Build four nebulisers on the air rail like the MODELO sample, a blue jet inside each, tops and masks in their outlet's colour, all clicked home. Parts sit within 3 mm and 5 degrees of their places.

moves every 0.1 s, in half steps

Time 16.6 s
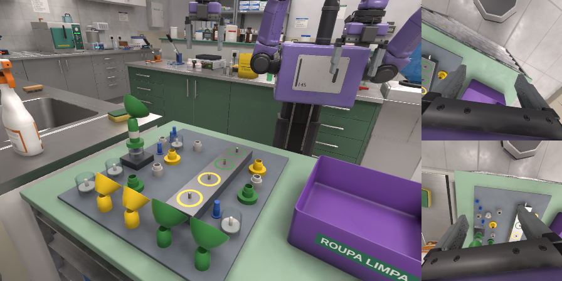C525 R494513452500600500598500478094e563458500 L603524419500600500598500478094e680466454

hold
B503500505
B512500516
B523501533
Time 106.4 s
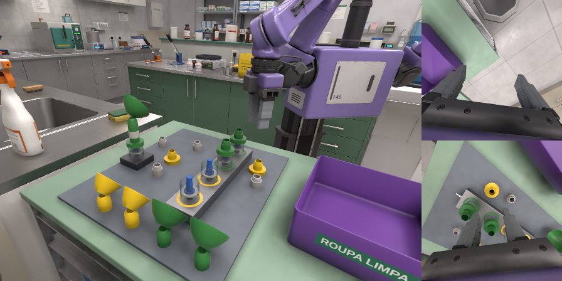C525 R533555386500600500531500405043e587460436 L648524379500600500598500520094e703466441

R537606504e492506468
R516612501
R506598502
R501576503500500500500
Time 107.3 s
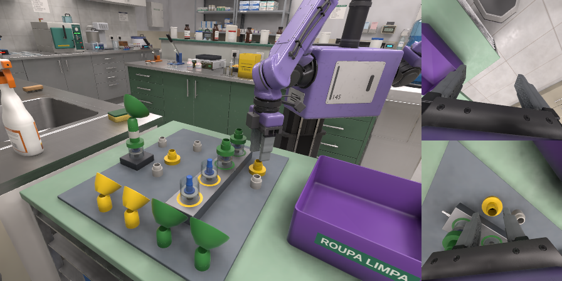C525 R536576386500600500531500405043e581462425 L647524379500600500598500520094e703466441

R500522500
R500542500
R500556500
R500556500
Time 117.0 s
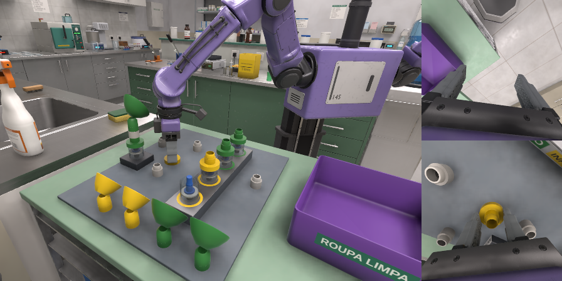C525 R473587398500600500517500402043e535476411 L647524378500600500598500520094e703466441

R500500500500500500460
R500500500500500500463
hold
R500496500
R500480500
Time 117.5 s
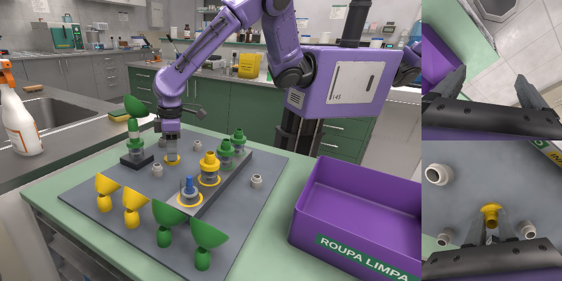C525 R473586398500600500517500402025e535476411 L647524378500600500598500520094e703466441

R500456500
R500428500
R503406499
R504392493
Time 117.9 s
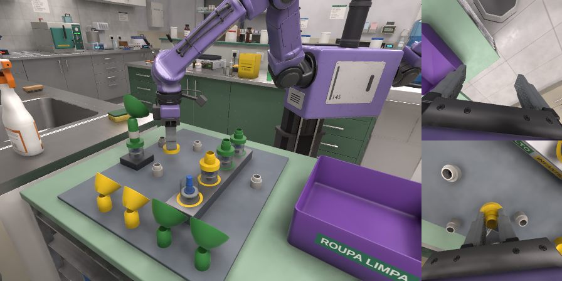C525 R473575397500600500517500402025e539472413 L647524378500600500598500520094e703466441

R508390482
R514398458e547480505
R522414433e542490493
R532440407e537502478
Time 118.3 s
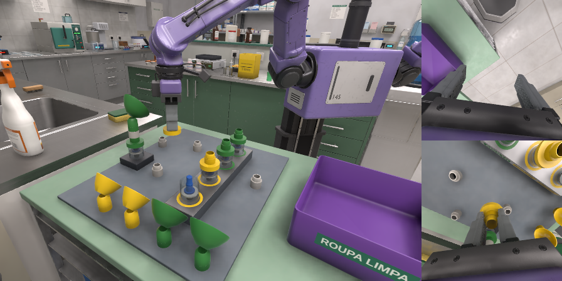C525 R475560392499600500517500402025e547468415 L647524379500600500598500520094e703466441

R540466389e528512471
R544484378e521520463
R546496372e515526459
R546498370e512530458
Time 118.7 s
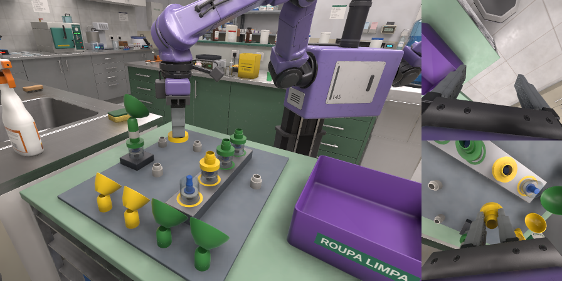C525 R482555370500600501517501402025e551471409 L647524378500600500598500520094e703466441

R546504372e506536456
R543520381e502542454
R536540396e498546453
R525556428
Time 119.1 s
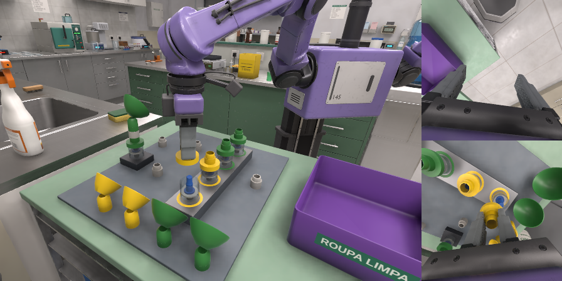C525 R489559351500600501517501402025e552477401 L647524378500600500598500520094e703466441

R514560458
R505544485
hold
hold
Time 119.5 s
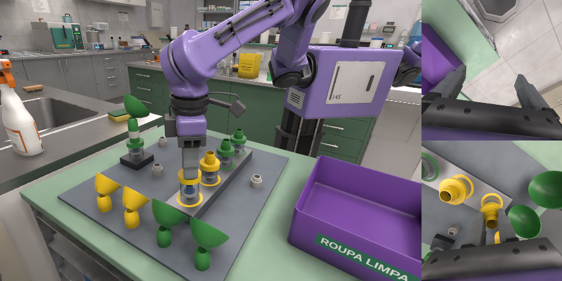C525 R490566347500600500517500402025e551482397 L647524378500600500598500520094e703466441

hold
hold
hold
R500504500
R500510500
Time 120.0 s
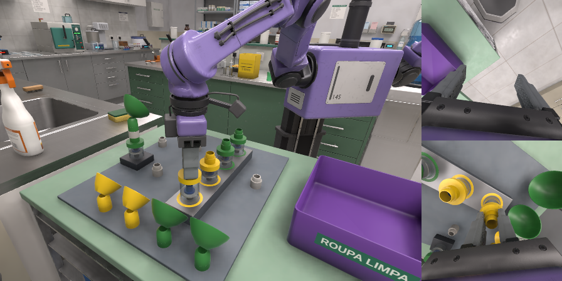C525 R490566347500600500517500402025e551482397 L647524378500600500598500520094e703466441

R500512500
R502510501499500502500
R504508501498500514500
R504504501496500526500
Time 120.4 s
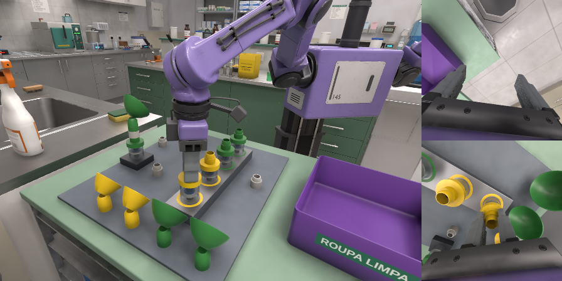C525 R491568347496600499517500402025e552482397 L647524378500600500598500520094e703466441

R500502500496500526500
R496500501498500514500
R494502500501500498500
R494506500503500484500
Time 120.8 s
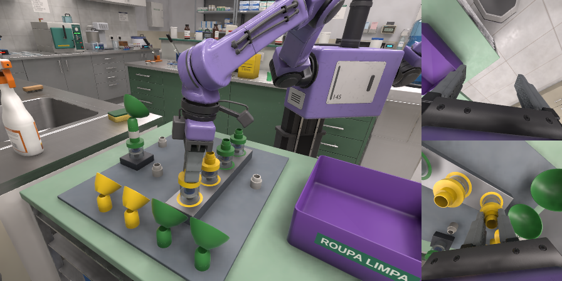C525 R490568347489599499517500402025e558482396 L647524378500600500598500520094e703466441

R494508498502500480500
R496512499502500480500
R496518499
R495524496
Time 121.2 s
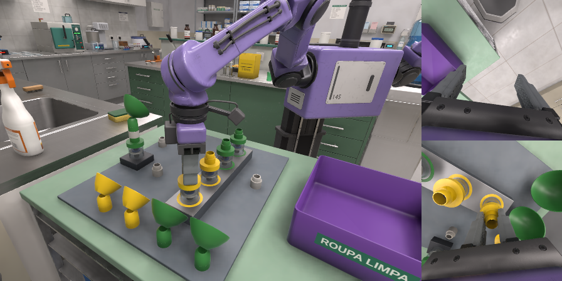C525 R490569347500600500518500402025e551483397 L647524379500600500598500520094e703466441

R494530494
R492538493
R492540493
R492536493
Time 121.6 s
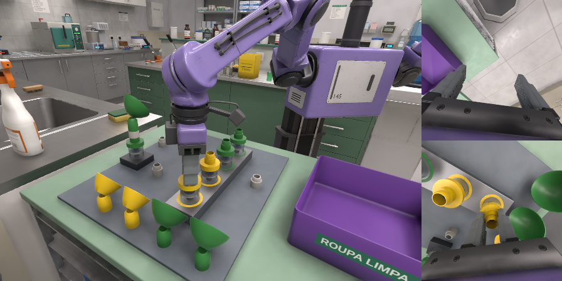C525 R490570347499600499518500402025e549484396 L648524380500600499598501520094e703466441

R493524496
R496512499
R498506499
R499500502
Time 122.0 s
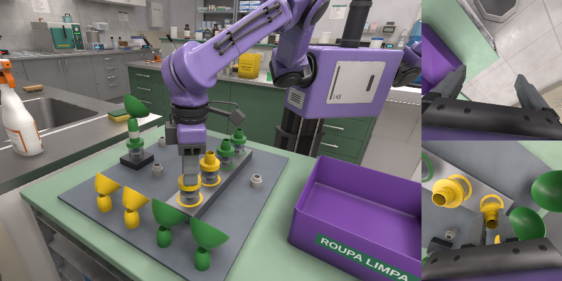C525 R490570347499600500517500402025e550483397 L647524379500600500598500520094e703466441

hold
R499498502
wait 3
R500496500
hold
hold
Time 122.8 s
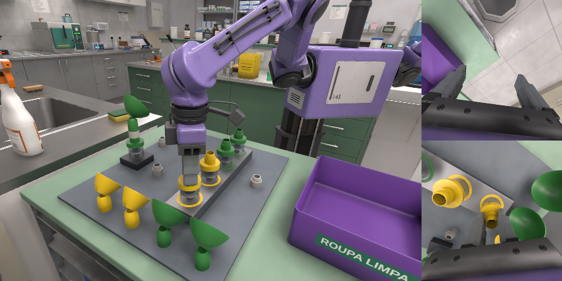C525 R490570347500600500517500402025e550483397 L647524378500600500598500520094e703466441

R499496502501500498515
hold
hold
R502500501
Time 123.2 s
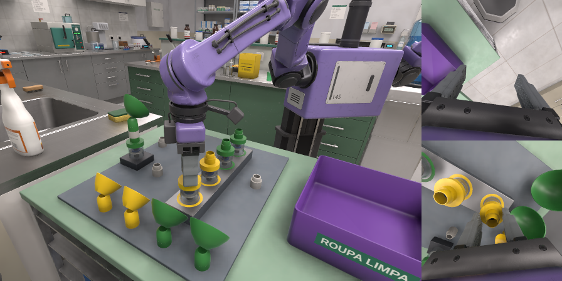C525 R490569348500600500517500402040e550482397 L647524379500600500598500520094e703466441

R502498501
R502480501e510496501
R499458502
R495430515
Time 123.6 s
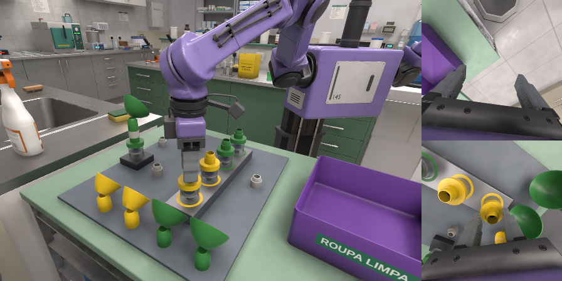C525 R490565348500600500517500402040e551482397 L647524378500600500598500520094e703466441

R487414534500502500496
R477422564500504500500
R464444591
R457470612500506500500
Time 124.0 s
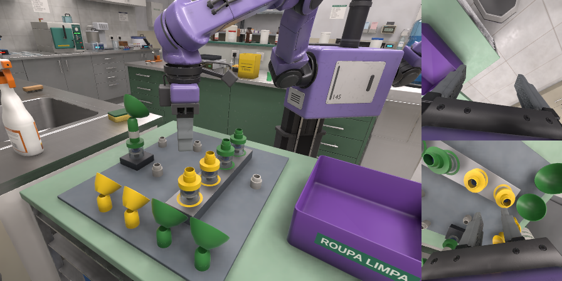C525 R486553358500600500516500401036e551475404 L647524379500600500598500520094e703466441

R452488621500506500500e495468541
R451498625502508501500
R451500625502506501500
R450500627502506501500
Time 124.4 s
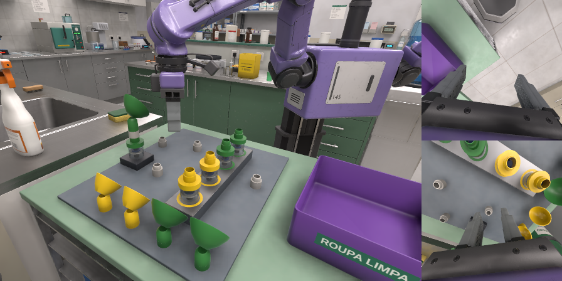C525 R478552379500600500512500401036e550470411 L647524378500600500598500520094e703466441

R450500627500506500500
R450500627500508500500
R452502627500508500500e476494524
R453504626502508501500e475502511
